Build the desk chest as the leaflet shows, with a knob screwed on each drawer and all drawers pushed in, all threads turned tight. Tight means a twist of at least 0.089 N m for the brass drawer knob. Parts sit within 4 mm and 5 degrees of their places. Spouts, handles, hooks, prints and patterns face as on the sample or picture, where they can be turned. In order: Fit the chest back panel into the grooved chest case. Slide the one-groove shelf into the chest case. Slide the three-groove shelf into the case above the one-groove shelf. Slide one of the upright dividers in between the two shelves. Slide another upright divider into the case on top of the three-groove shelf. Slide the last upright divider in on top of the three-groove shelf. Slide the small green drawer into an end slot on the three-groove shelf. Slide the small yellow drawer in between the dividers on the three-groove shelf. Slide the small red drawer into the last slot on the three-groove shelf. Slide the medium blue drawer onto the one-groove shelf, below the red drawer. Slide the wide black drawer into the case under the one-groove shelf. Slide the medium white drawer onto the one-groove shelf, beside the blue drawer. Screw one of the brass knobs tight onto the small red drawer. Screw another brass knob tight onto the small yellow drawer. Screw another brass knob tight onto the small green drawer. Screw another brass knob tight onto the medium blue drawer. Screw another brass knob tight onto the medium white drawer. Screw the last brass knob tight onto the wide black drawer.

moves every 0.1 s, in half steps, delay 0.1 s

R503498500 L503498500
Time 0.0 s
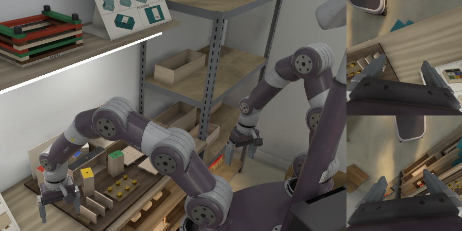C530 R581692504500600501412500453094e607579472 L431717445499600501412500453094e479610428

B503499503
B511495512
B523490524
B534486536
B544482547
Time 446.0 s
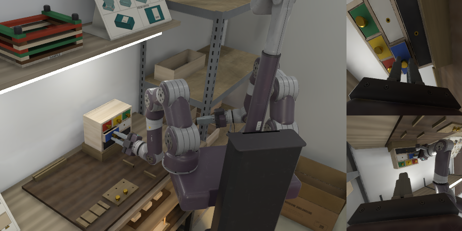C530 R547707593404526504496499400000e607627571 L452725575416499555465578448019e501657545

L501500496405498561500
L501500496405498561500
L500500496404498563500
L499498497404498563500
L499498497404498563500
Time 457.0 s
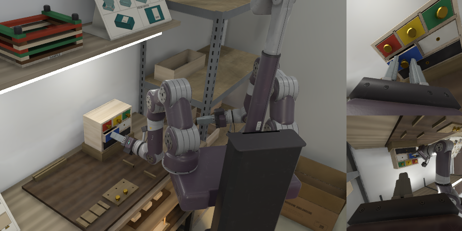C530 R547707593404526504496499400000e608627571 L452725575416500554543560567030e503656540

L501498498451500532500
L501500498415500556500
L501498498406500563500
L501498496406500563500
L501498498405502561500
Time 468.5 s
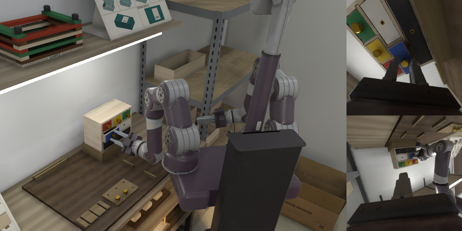C530 R547707593404526504496499400000e608627571 L452725575416500554469582452030e501656544

L501498498595498439500
L503498499595498439500
L503498499594500438500
L500498500594500438500
L501498498594500438500
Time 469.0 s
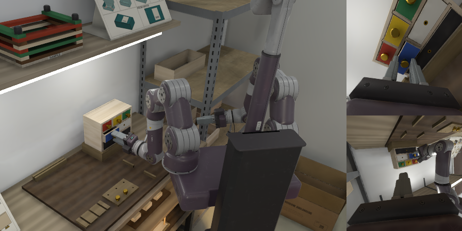C530 R547707593404526504496499400000e607627571 L452725575416500554522592533030e502656542

L501498498595500439500
L501498498582500447486
L501498498520500487500
L501498498451500532500
L501498498413500556500
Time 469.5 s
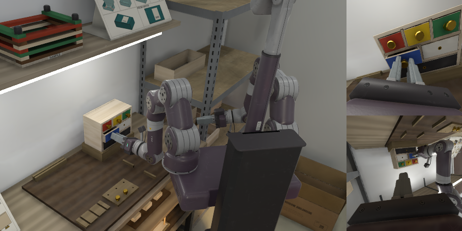C530 R547707593404526504496499400000e608627571 L452725575416500555546553571019e503656539

L501498498406500563500
L501500496406500563500
L501498496406500563500
L501498498407500560500
L499498497405500561500
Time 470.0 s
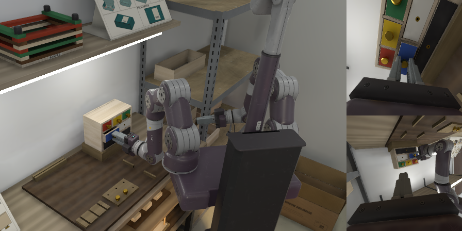C530 R547707593404526504496499400000e608626571 L452725575416500554500600500019e502657542

L499498497406500562500
L500498496406500562500
L501498496406500562500
L501498496406500563500
L501498498406500562500
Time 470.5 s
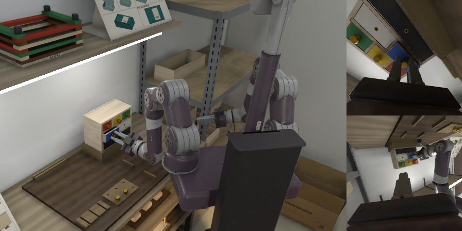C530 R547707593404526504496499400000e608626571 L452725575416500555454553429019e501656545

L501496498406500562500
L501496498406500562500
L501498498406500563500
L501498498406500562500
L501498498406500562500
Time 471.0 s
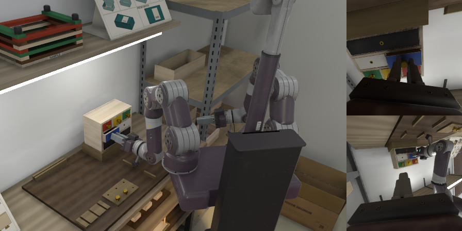C530 R547707593404526504496499400000e608626571 L452725575416500554451456425019e500656547

L501498498406502562500
L501496498406502562500
L501496498406500563500
L501498498406500563500
L503498499406500562500
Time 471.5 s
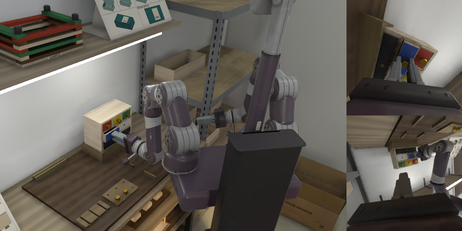C530 R547707593404526504496499400000e608626571 L452725575416500554494401492019e498656549

L503498499406502562500
L501498496406502562500
L501498498408502562500
L501498498406500562500
L501498498412500557500
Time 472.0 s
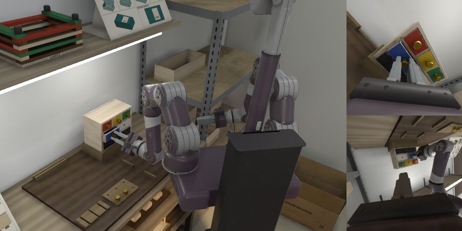C530 R547707593404526504496499400000e608626571 L452725575416500554543438566019e497657551

L501498498444500538500
L501498498476500516500
hold
hold
L501498498538500474511
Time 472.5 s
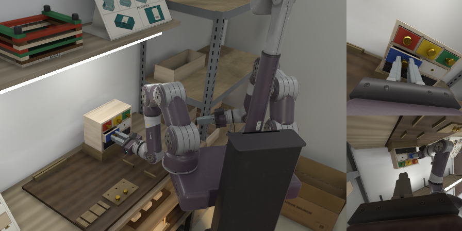C530 R547707593404526504496499400000e608626571 L452725575416500554552475582019e497657553

L501498498576500451500
L503498499593500440500
L503498497596500437500
L501498498594498438500
L501500498594498438500e503502499
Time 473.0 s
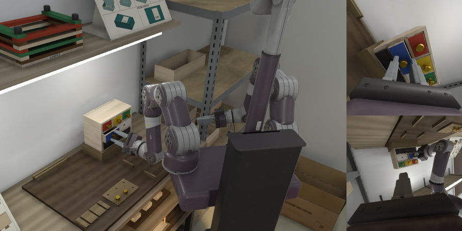C530 R547707593404526504496499400000e608626571 L452725575416500554526412540030e498657551

L501498498594500438500
L501498498595500439500
L501498498594498438500
L503498499594500437500
L503498499594500438500
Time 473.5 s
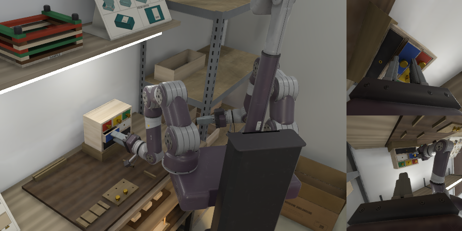C530 R547707593404526504496499400000e608627571 L452725575416500554474413459030e499657550

L501498498594498438500
L501498498594498438500
L501498498595500439500
L501498498595500439500
L501498498594500438500
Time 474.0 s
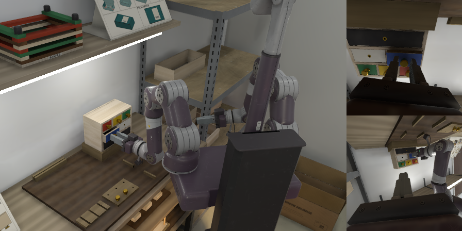C530 R547707593404526504496499400000e608626571 L452725575416500554446495416030e500657547

L501498498594500437500
L501498498594500438500
L501498498594500438500
L501498498594498438500
L501498498594498438500
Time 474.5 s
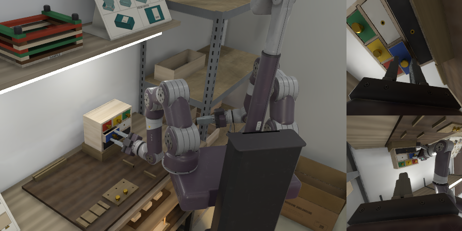C530 R547707593404526504496499400000e608627571 L452725575416500555469582452030e501656545

L503498499595500439500
L503498499595500439500
L501498498594498438500
L501498498594498438500
L501498498594500438500
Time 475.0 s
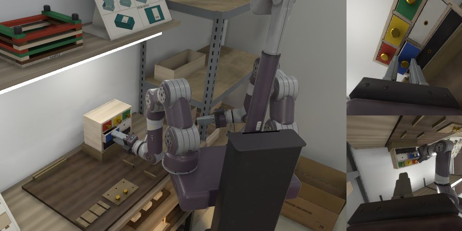C530 R547707593404526504496499400000e608627571 L452725575416500554522592533030e502656542

L501498498595500439500
L501498498582500447486
L501498498518500488500
L501498498451500532500
L501500498415500556500
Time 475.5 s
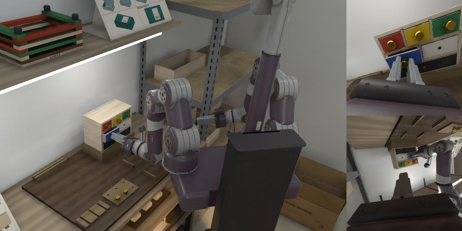C530 R547707593404526504496499400000e608627571 L452725575416500555546553571019e503656540

L501498498406500563500
L501498498406500562500
L501498498406500562500
L501498496406500562500
L501498496406502562500
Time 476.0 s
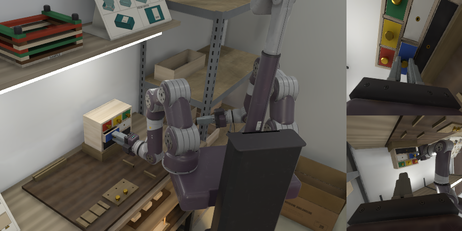C530 R547707593404526504496499400000e608626571 L452725575416500554500600500019e502656543

L501496498406500562500
L499498497406500562500
L501498498405500561500
L501498498405500561500
L501498498406500562500
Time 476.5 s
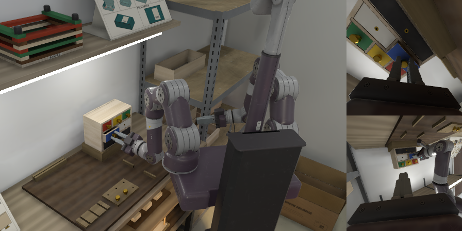C530 R547707593404526504496499400000e608626571 L452725575416500554454553429019e501656545

L501498498406502562500
L501498498406502563500
L501498498406500562500
L501498498406500562500
L501496498406500562500
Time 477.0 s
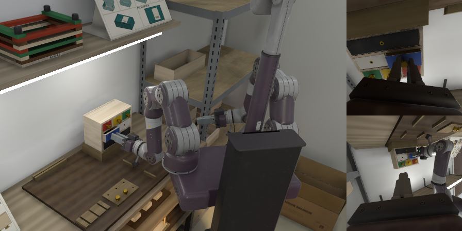C530 R547707593404526504496499400000e608626571 L452725575416500554451457424020e500656547

L501498496406502563500
L501498496406500563500
L501498496406500563500
L501498498410500559500
L501498498442500537500
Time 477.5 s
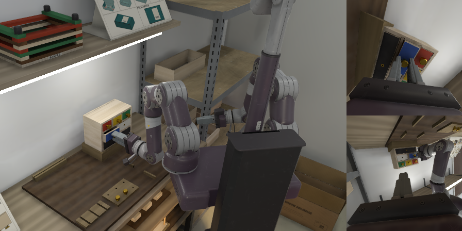C530 R547707593404526504496499400000e608626571 L452725575416500554493401490020e499657550

L501498498476500516500
hold
hold
L496498500
L490498504
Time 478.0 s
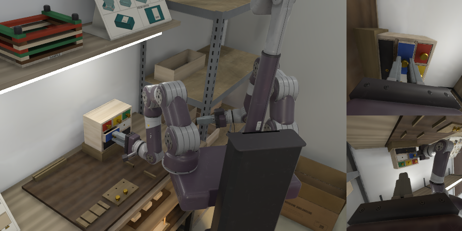C530 R547707593404526504496499400000e608626571 L452725575416500554505400507019e498657550

L486498507
L486498507
L487496506
L490496504
L493496501
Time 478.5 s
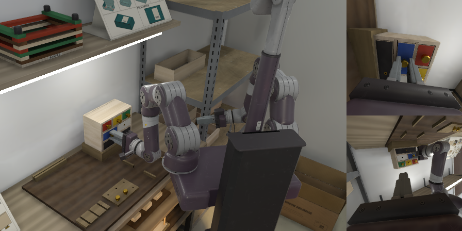C530 R547707593404526504496499400000e608626571 L449725578416500554505400507019e496656550

L498498499499500502517
hold
hold
hold
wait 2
L501498498538500476500
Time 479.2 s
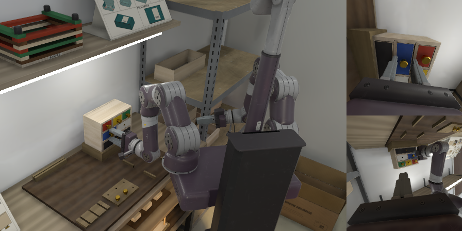C530 R547707593404526504496499400000e607626571 L448725578416500554505400508036e495656550

L503498497574500450500
L504496495591498440500
L506496496593498440500
L505498498593500440500
L503498497593500440500
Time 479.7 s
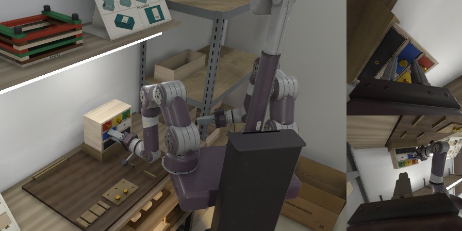C530 R547707593404526504496499400000e608626571 L449725577416500554469418452036e497656549

L504500495591500440500
L504498495591500440500
L503498497594500438500
L503498497593498440500
L505498498593498440500
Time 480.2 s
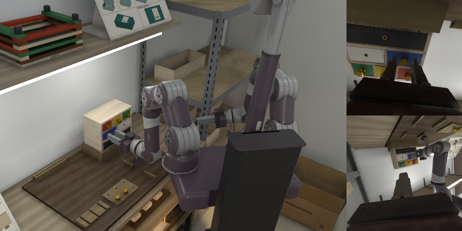C530 R547707593404526504496499400000e608626571 L450725577416500554446503416036e498656546

L506498496594500438500
L504498495594500438500
L504498495593500440500
L505498498593500440500
L505498498593500440500
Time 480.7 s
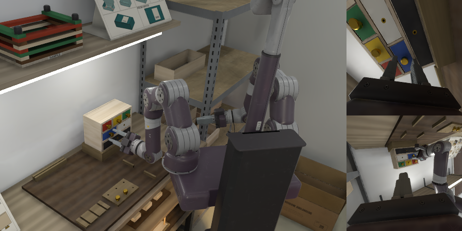C530 R547707593404526504496499400000e608626571 L450725576416500554472585456036e500656544

L503498497591500440500
L505500493585500444500
L514498486556498462500
L523500475520498482500
L517512451498498484500
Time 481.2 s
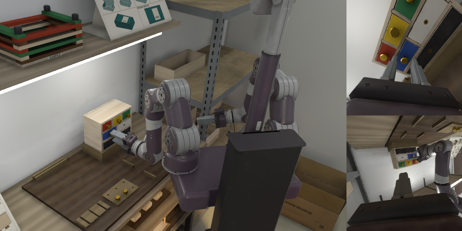C530 R547707593404526504496499400000e608627571 L452725575416500554518595527036e502656542

L507520429489498474500
L502524421486496466500
L503524422486494464500
L508522426484492464500
L512520432484492464500
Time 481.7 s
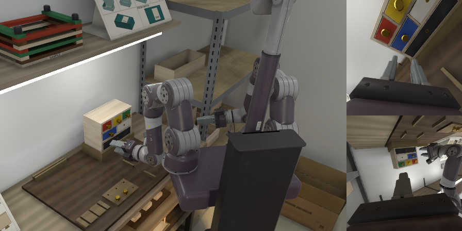C530 R547707592403526504496499400000e608627571 L454730559417524551539590521036e499648536

L515518437484490464500
L515516437484490464500
L518516440484490464500
L518514445486490464500
L518512449486488464500
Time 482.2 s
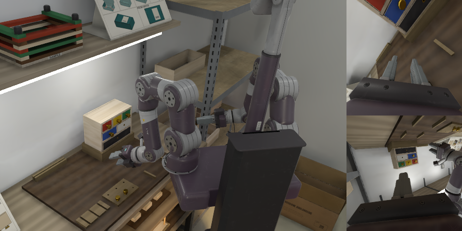C530 R547707593403526504496499400000e608627571 L458736542427556539565574514036e493634527

L520512450486488464500
L522512451486488464500
L521512452486488464500
L522510455489486463500
L523508460491486464500
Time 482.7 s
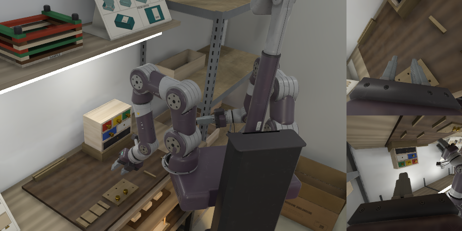C530 R547707593404526504496499400000e608627571 L463739530446581524584552515036e490623519

L522508461491486464500
L523508460489486463500
L524508462489488463500
L523508464489488463500
L523508464486488464500
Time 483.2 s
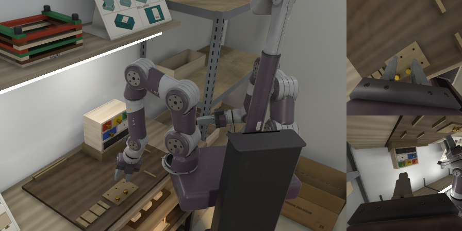C530 R547707593404526504496499400000e607627571 L469742520473596512595523522036e486617512

L522504466487490467500
L519502475489492474500
L514502482491494484500
hold
L503498497499500497500
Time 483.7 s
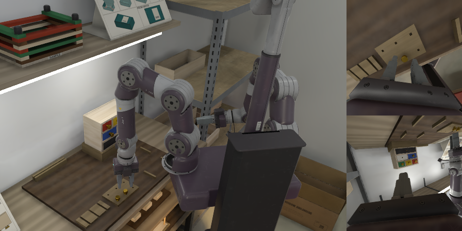C530 R547707593404526504496499400000e608627571 L473744513498600501596501529036e481616509

hold
L501498498
hold
hold
hold
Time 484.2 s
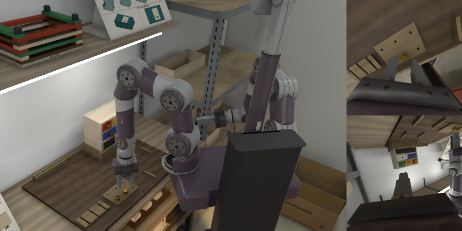C530 R547707593404526504496499400000e607627571 L473744513499600501596500529036e480616510

hold
L502498501
L502500501
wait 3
L503508499500500500497
L503518497
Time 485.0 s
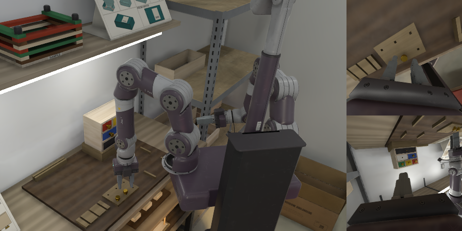C530 R547707593404526504496499400000e607627571 L473744513499600501596500529036e480616510

L501526496498502499500
L499530497
L501528498
L503520499
L503510499
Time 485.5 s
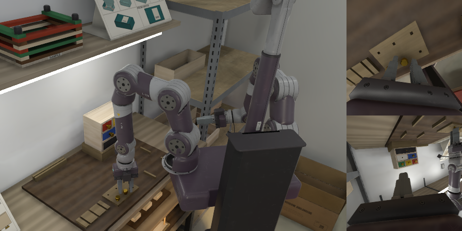C530 R547707593404526504496499400000e607627571 L473751513500600500596500529033e477623511

Le479502504
Le481498503
L501498498500500500467
hold
L503498499
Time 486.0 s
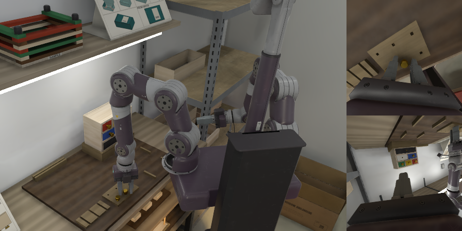C530 R547707593404526504496499400000e608627571 L474752513500600500596500529025e475624512

hold
hold
hold
L501484498
L503468499
L500454504502500505500
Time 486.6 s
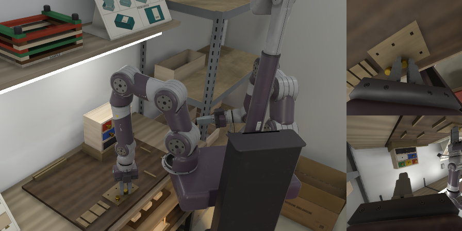C530 R547707593404526504496499400000e607627571 L474751513500600500596500529019e475624512

L499454514506500511500
L494468532511498520500
L490484548517498526500
L488492556520498530500
L487494559524498531500
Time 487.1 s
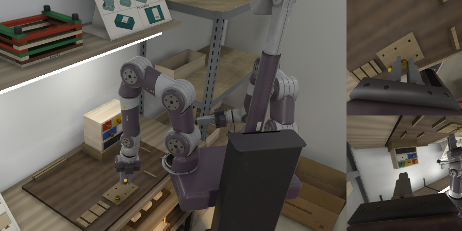C530 R547707592404526504496500400000e607627571 L472743519487599507595511530019e484616513

L488494562527498528500
L489492565530498527500
L492490568531498525500
L492488568531500525500
L491488570527500528500
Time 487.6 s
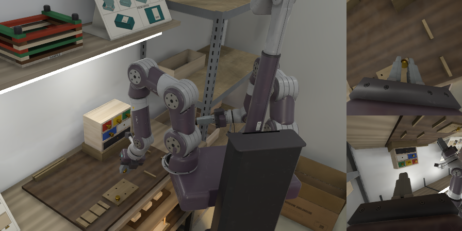C530 R547707593404526504496499400000e607627571 L469741535463589528589526536019e489620521

L491488570522500530500
L491486570520500532500
L494486569521500534500e538544561
L495484567523498533500
L497484568525496529500
